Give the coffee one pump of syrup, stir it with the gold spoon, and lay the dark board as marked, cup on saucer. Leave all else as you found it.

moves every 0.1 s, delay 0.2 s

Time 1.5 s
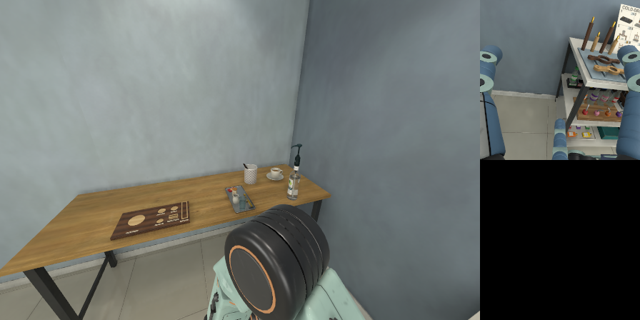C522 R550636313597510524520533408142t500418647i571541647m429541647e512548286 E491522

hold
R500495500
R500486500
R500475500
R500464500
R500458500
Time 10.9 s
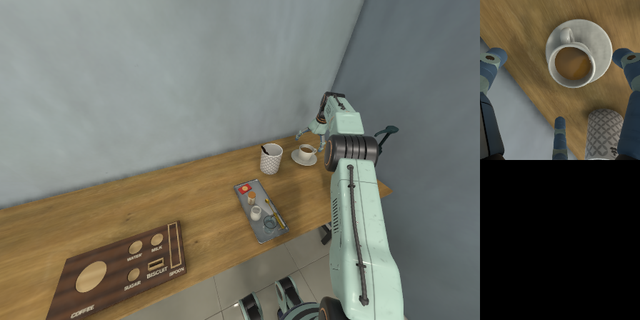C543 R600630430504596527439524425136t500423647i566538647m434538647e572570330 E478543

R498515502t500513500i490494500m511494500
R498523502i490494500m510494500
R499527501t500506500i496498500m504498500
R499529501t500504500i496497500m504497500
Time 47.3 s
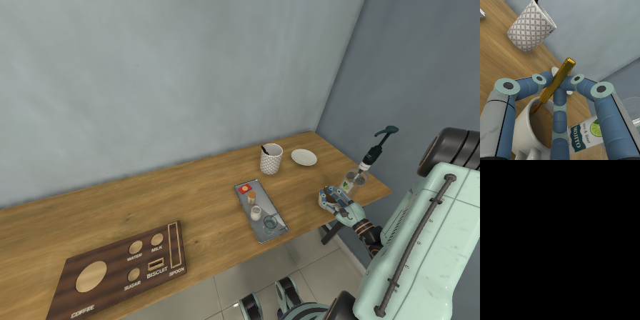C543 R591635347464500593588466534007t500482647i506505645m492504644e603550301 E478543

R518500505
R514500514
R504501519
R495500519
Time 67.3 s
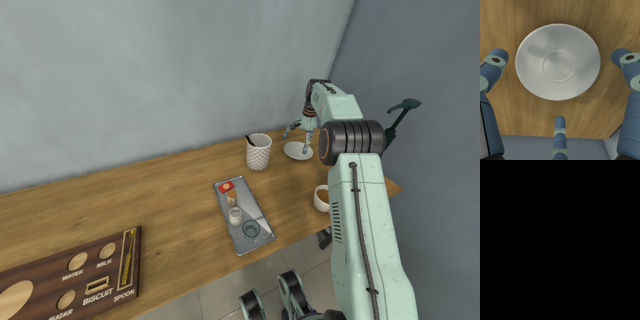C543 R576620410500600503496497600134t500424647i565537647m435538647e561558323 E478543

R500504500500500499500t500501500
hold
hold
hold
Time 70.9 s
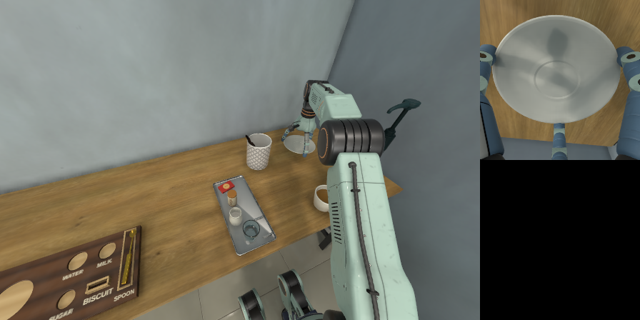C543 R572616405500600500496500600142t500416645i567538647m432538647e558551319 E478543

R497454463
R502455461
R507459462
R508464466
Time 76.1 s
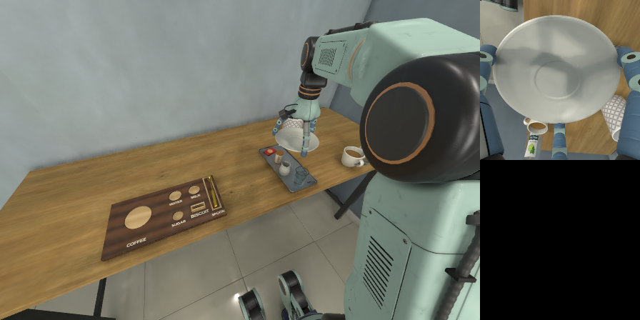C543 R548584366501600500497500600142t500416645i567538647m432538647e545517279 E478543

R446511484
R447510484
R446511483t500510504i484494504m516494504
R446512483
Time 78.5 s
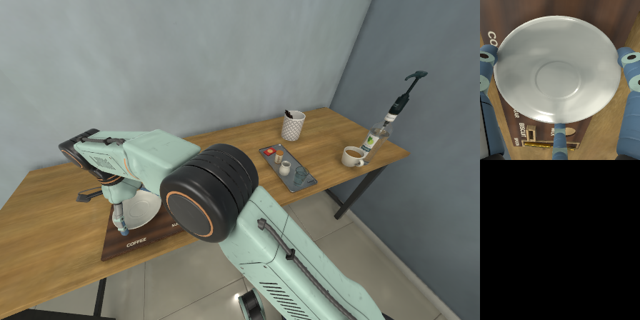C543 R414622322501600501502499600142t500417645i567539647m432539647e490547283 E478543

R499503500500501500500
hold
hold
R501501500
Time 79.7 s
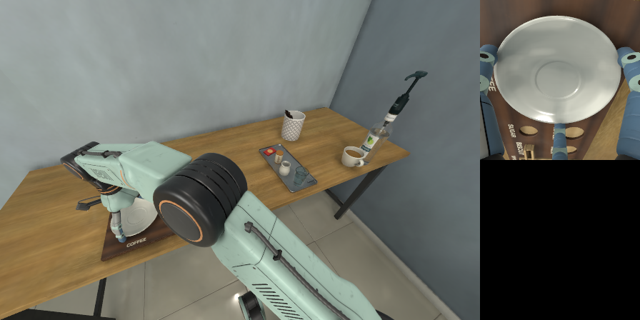C543 R411630320500600500503500600142t500417645i567539647m432539647e488550283 E478543

R500501500
R500502500
Rt500509503m517493504
hold
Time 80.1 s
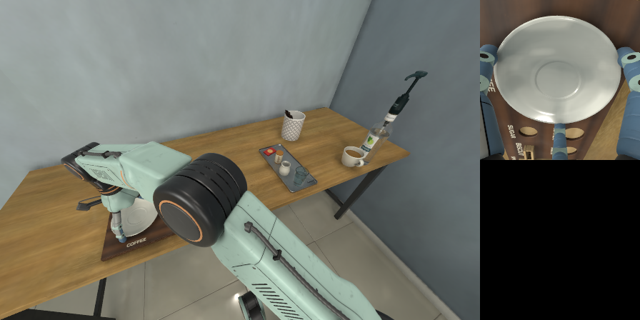C543 R411630320500600500503500600142t500417645i567539647m432539647e488550283 E478543

hold
Rt500504502i492496503m509496503
Rt500501500i500500501m500500501
R500500500t500498500i502501500m498501500
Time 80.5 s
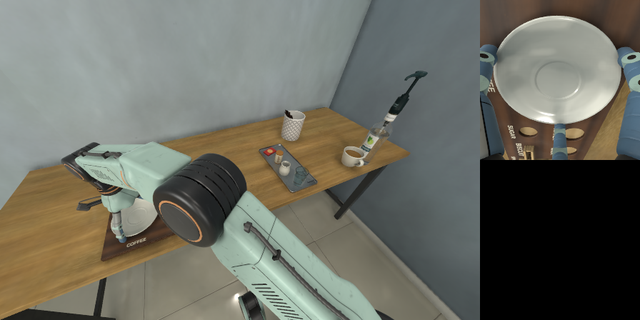C543 R411630320500600500503500600142t500417645i567539647m432539647e488550283 E478543

R500498500t500496498i503502499m497502499
R500493500t500491495i509505495m491505495
R500487500t500490493i512507492m488507492
R500484500t500493495
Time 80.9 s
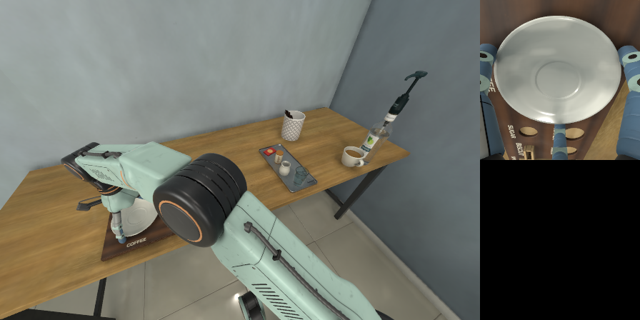C543 R411630320500600500503500600142t500414645i570541647m430540647e488550283 E478543

R500485500t500498498
R500491500
R500497500
hold
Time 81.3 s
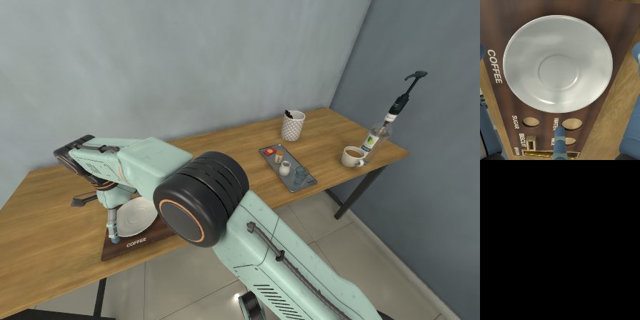C543 R411624320500600500503500600142t500405638i581547639m419547639e489549283 E478543

hold
R510497504500501500500t500506504i494497504m506497504
R521494510499503500500t500512508i489494508m511494508
R535489516499506501500t500512507i489494507m511494507
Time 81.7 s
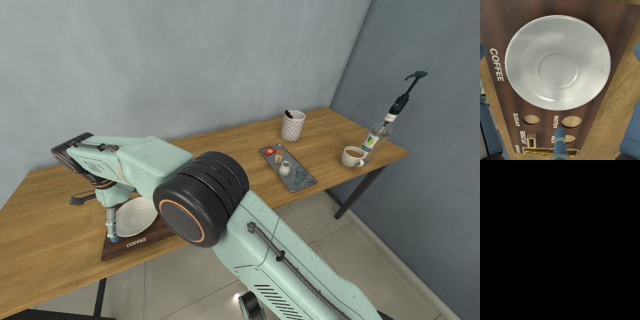C543 R411623320500600500503500600142t500405639i582548639m418547639e489549283 E478543

R546487520499508502500t500510504i490494504m510494504
R556484523499509502500t500507501i495497502m505497502
R560484525499509501500t500505501i495497501m505497501
R559485524499509501500t500504500m503498500
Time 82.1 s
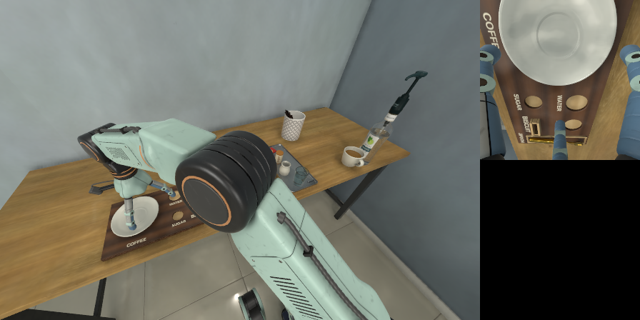C543 R425619326498600499511501599142t500418646i571541646m429541646e500539284 E478543

R560486524499510501500t500500501i488493503m512493503
R561486523500510502500t500498500i499499500m501499500
R561487522500509501500t500506502i492495502m508495502
R563487522501509501500t500519503i480488502m521488502
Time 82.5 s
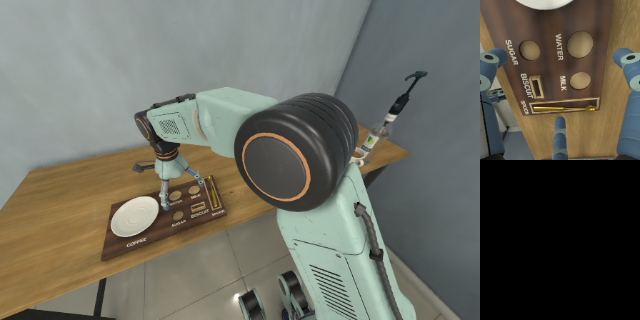C543 R452612337495600498525503597134t500424647i564537647m436537647e518527283 E478543

R561489521501509501500t500503500i497498500m503499500
R560490521501509501500t500494497i510506497m490506497
R561491522502509501500i515509497
R562492522502509501500
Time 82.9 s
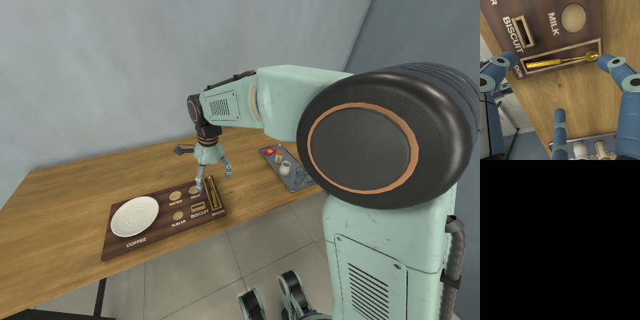C543 R478607346492600500538503592104t500435650i550529650m450529650e532519279 E478543

R563493522502509500500
R563495522502509500500
R562496521503508500500
R563496521503509500500
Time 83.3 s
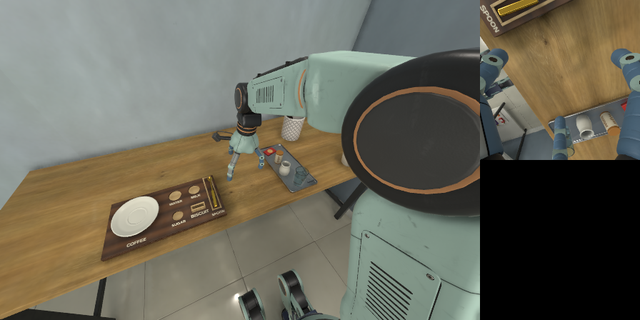C543 R505603356489599504551502586134t500425646i565538647m435538647e540516275 E478543

R562496521503509500500
R562498521504509500500
R563499521504509500500
R562499520504509500500
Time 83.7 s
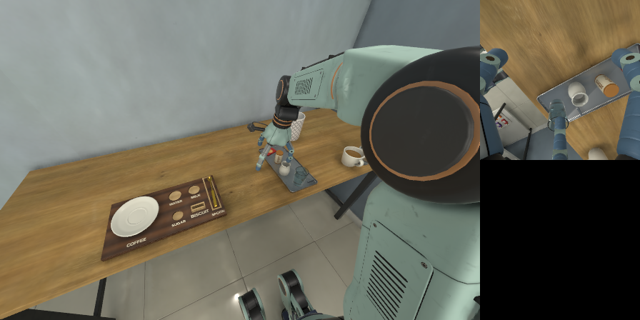C543 R533602365488599509562500579134t500425646i565538647m435538646e544516276 E478543

R562500520504509499500
R564501520505509499500
R564503519505509499500
R563503518505510499500
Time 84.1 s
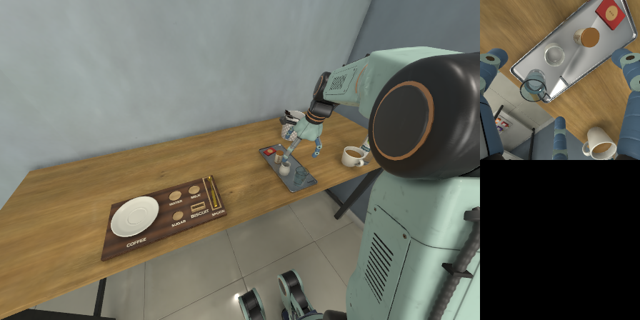C543 R560601374489598516572496570134t500425646i565538647m435538646e549518281 E478543

R563504518505510499500
R563504517505510498500
R563504516506510498500
R562505514506510498500
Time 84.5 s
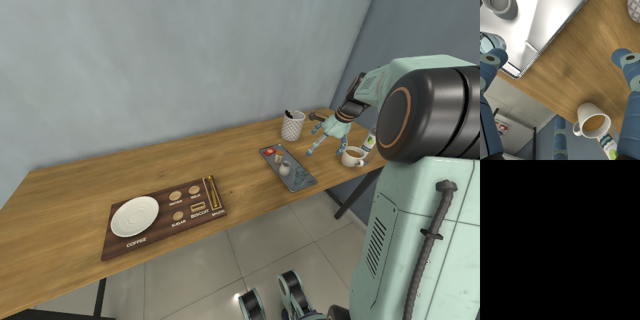C543 R588602382492597524581492558134t500425646i565538647m435538646e558523289 E478543

R562505513506510498500
R561506512506510497500
R555507510506509497500
R537510506504507498500
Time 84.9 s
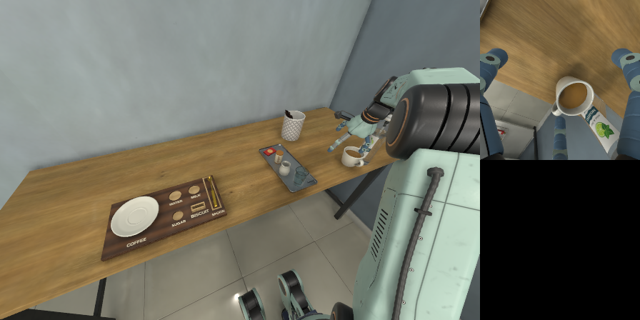C543 R616604388498594533588486545134t500425646i565538647m435538646e570529296 E478543

R521512503503504498500
R507508502
hold
R499500500
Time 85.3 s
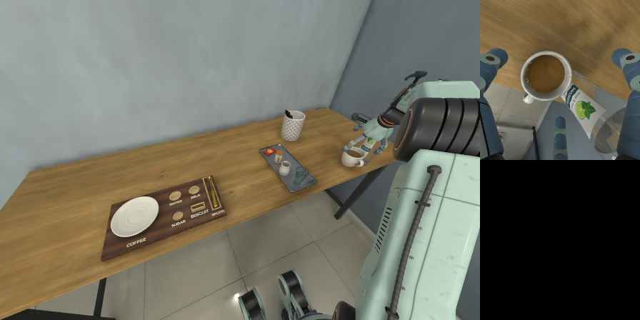C543 R633608391505592538592481534134t500425646i565538647m435538646e578534300 E478543

hold
R500501500t500507500i496497499m506497500
R499507499t500515500i491494499m511494500
R499514498i490494499m511494500
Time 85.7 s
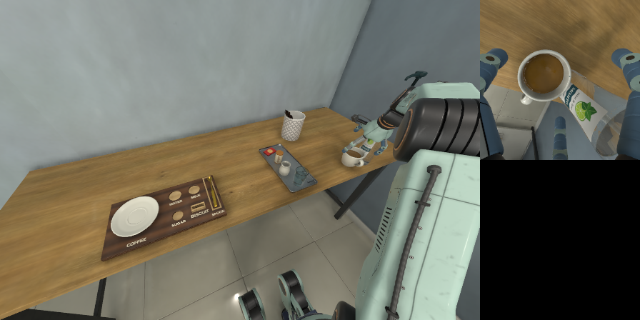C543 R634609391505592539592480534134t500425646i565538647m435538646e578534300 E478543

R499521499i489494500m510494500
R499526499t500503500i488494500m511493500
R500527500t500503500i488493500m511493500
R500523500t500505500i489494500m510494500
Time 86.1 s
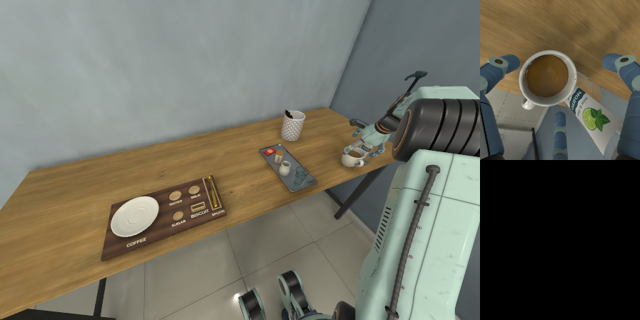C543 R633614391505592539592480534107t500439646i554531646m447531646e578535301 E478543

R500517500t500507500i489494500m511494500
R500511500t500509500i491495500m509495500
R500506499t500509500i496497500m504497500
Rt500510500i502501500m499500500
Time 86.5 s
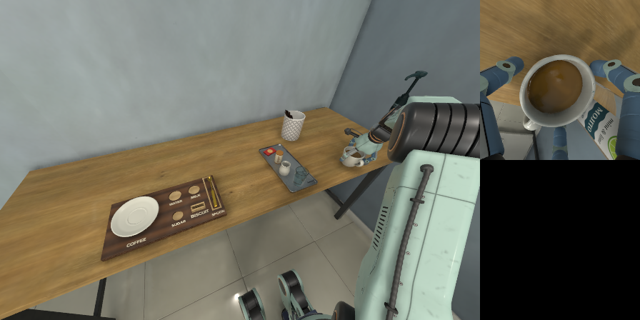C543 R633624391505592539592480534084t500444646i540524646m459524646e579537303 E478543

R500500500t500500501i498499500m502499500
Rt500502500i492496499m507496499
Rt500505500i487492498m511493498
Rt500507498i487492497m512493497
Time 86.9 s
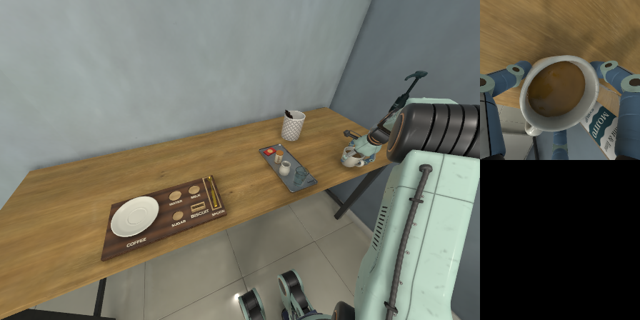C543 R633626391505592539592480534075t500453647i539523647m462522647e579538303 E478543

Rt500507499i489494498
hold
Ri490495498
Rm510494498
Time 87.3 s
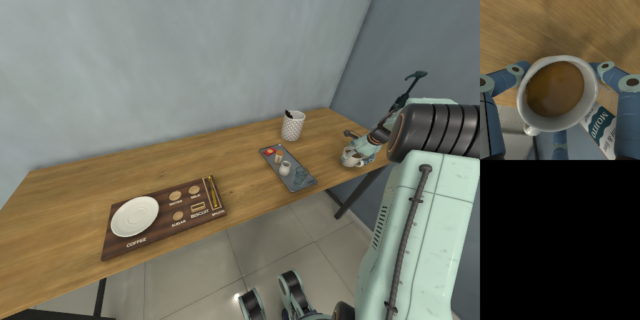C543 R633626391505592539592480534070t500452646i536520646m465520646e579538303 E478543

hold
hold
hold
hold
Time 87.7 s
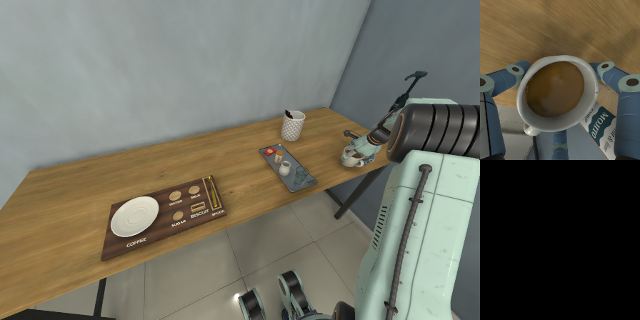C543 R633626391505592539592480534070t500452646i536520646m465520646e579538303 E478543

hold
hold
hold
hold
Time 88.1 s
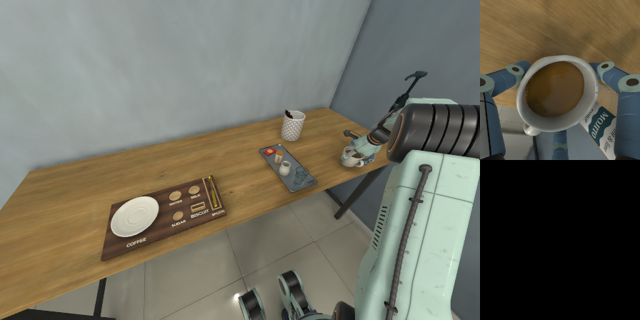C543 R633626391505592539592480534070t500452646i536520646m465520646e579538303 E478543

Ri491495498m509493498
hold
hold
R496493499
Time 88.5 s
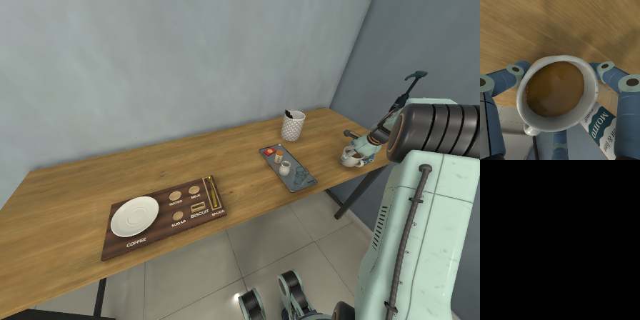C543 R633626391505592539592480534070t500452646i536520646m465520646e579538303 E478543

R490485498
R479480497500498500500
R470478496500495500500
R461479495499493500500
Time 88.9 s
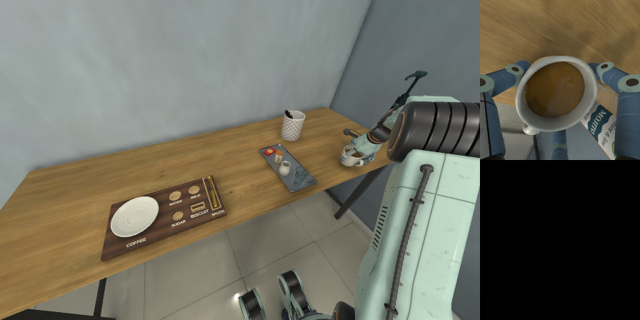C543 R631623390505592539592480534070t500452647i535520646m464519646e578536302 E478543

R456479495499493500500
R453480496500492501500
R453481495500492501500t500508499i493494499
R453483493499492500500
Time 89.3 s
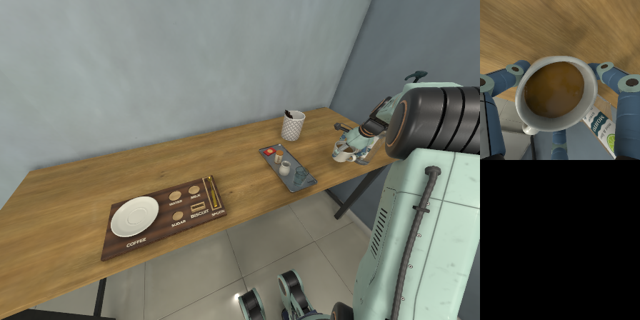C543 R615614389502592539589480542070t500452647i535520646m464519646e568529296 E478543

R452485492499491500500
R452487491500491501500
R452489490500491501500
R451490488499491501500
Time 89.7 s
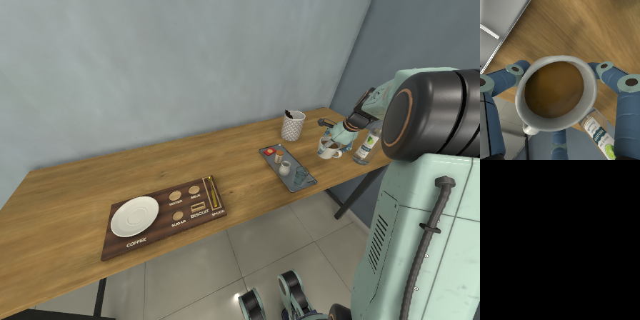C543 R595607386498592538582480553070t500452647i535519646m464519646e559522289 E478543

R451492487499491500500
R451493487500491500500
R452493487500491501500
R453494487499491501500
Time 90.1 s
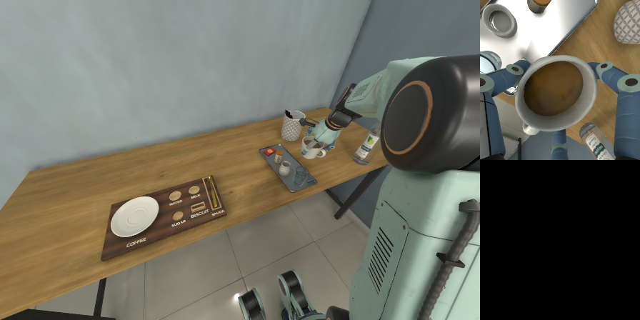C543 R573604381492592538575480563070t500452647i535519646m464519646e551518280 E478543

R452495487499491501500i492495498m509493498
R452495486499491500500
R452495485500491500500
R452496485500491501500
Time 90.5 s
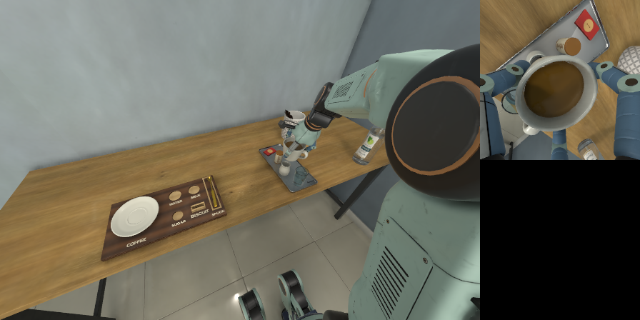C543 R552602375487592536566481573070t500452647i535519646m464519646e546515272 E478543

R452496486499491501500
R453496486499491501500
R452497485500491500500
R453497484500491500500
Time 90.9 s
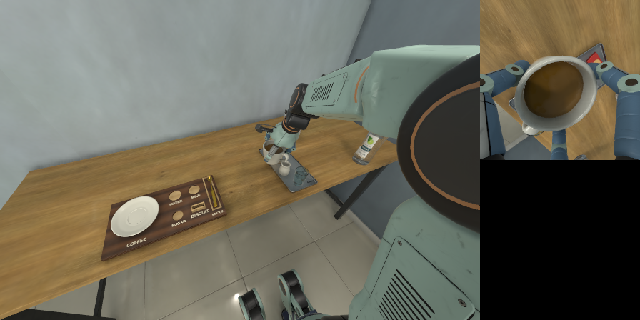C543 R531600369483593534556481581070t500452647i535519646m464519646e544513267 E478543

R453497485499491501500i494494498
R453498485499491501500
R451498484500491501500
R452498484500491501500
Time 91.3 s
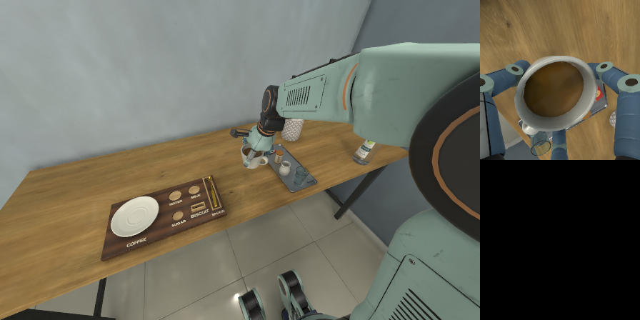C543 R510599363479593531544481588070t500452647i535519646m464519646e544512264 E478543

R452499484499491500500
R452500483499491500500
R453500483500491501500
R452500483500491501500
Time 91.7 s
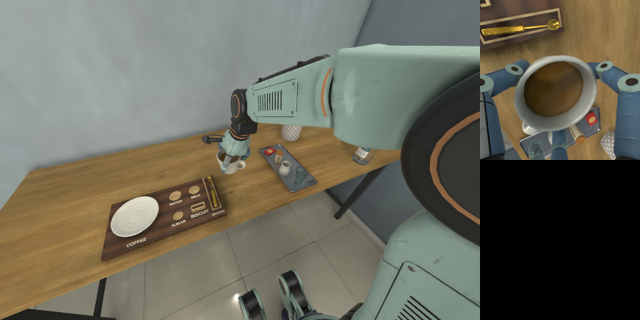C543 R489599356475593527532481593070t500451647i535519646m464519646e542513266 E478543

R454501483499491501500
R454502483499491500500
R453502482500491500500i494496499m510493497
R453503481500491501500
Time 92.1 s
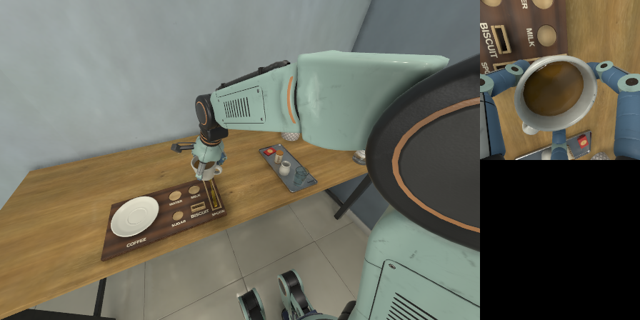C543 R468600348472593524520481596070t500451646i535519646m464519646e538515269 E478543

R454504481500491501500
R455506480499491501500
R454508479499491500500
R457511479500491500500
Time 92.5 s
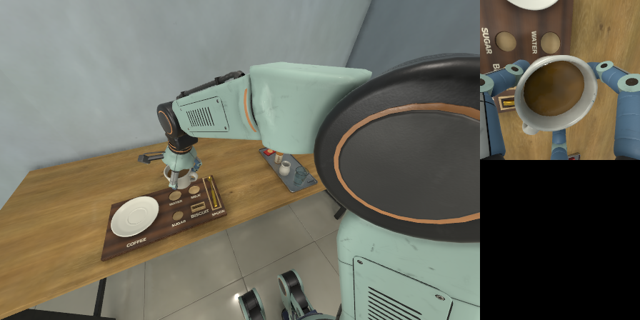C543 R448601340469593520507481598070t500451646i536519646m465518646e530518274 E478543

R457513477500491501500
R459514477500492501500
R460515477500492500500
R464515479500493500500
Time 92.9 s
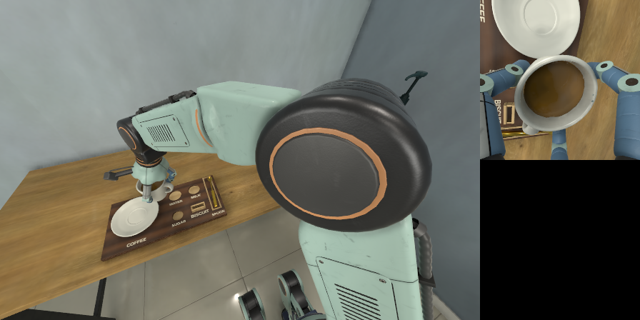C543 R429606331467593515494482598070t500451646i536519646m465519646e519523277 E478543

R471514482500494501500
R482514489500496501500
R492513495
R498507499
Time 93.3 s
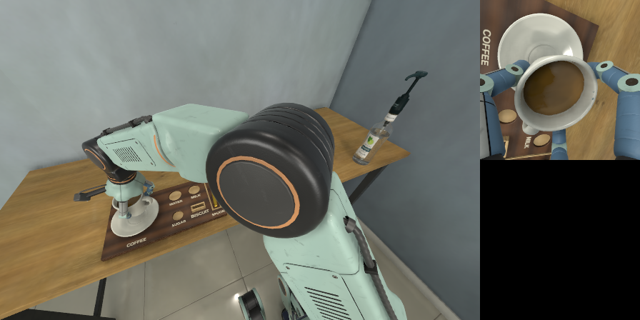C543 R413613322466593512483482597070t500451646i536519646m465518646e508529278 E478543

R500502499
hold
hold
Rt499509499i495495499
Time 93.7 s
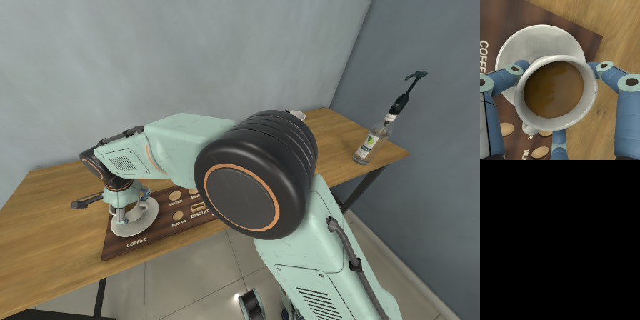C543 R410617320465593511482482597070t500451646i536519646m465518646e506530278 E478543

hold
hold
hold
hold
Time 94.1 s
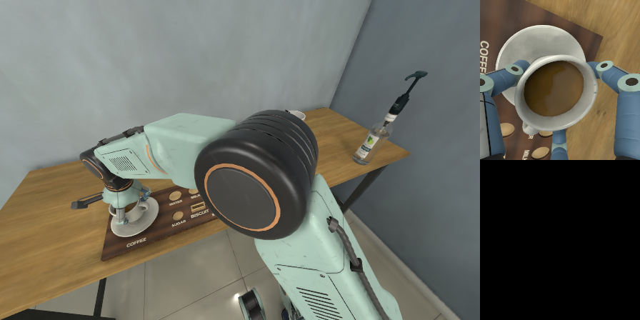C543 R410617320465593511482482597070t500451647i536519646m465519646e506530278 E478543

hold
hold
hold
Ri495496499m509492497
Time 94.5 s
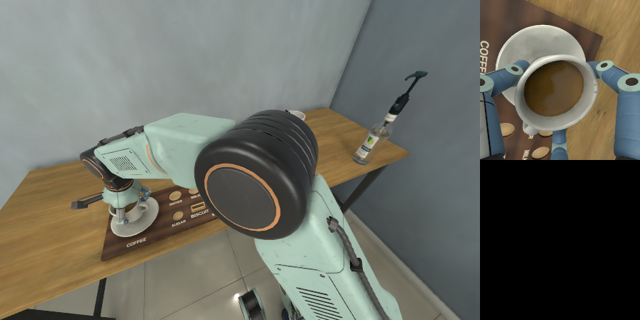C543 R410617320465593511482482597070t500451647i536519646m465519646e506530278 E478543

hold
hold
hold
R500504501499500498500
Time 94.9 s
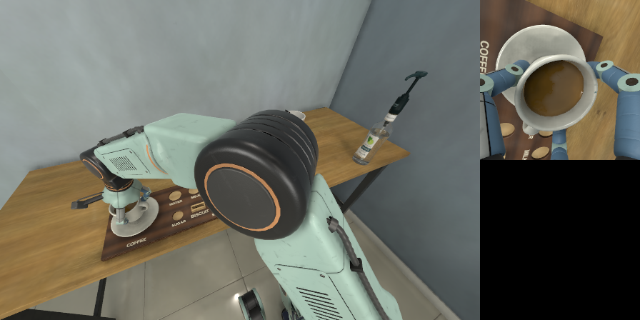C543 R410617320465593511482482597070t500451647i536519646m465518646e506530278 E478543

R500508502498500497500
R500507502
R500504501
R500503500
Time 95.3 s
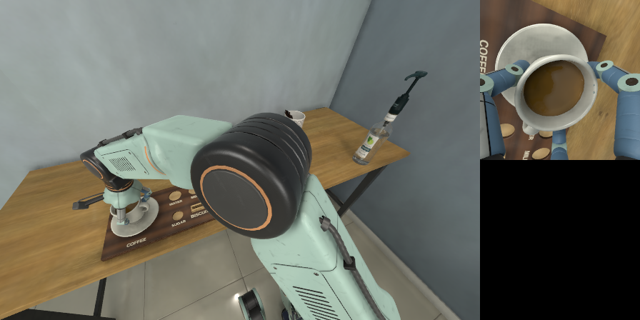C543 R410619321467594510482483597070t500451647i536519646m465518646e505532279 E478543

R500503500
R501501500
hold
hold
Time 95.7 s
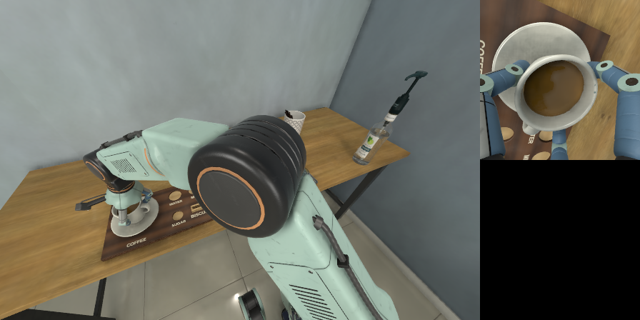C543 R410621321468594510482484597070t500451646i536519646m465518646e504533280 E478543

hold
hold
hold
hold
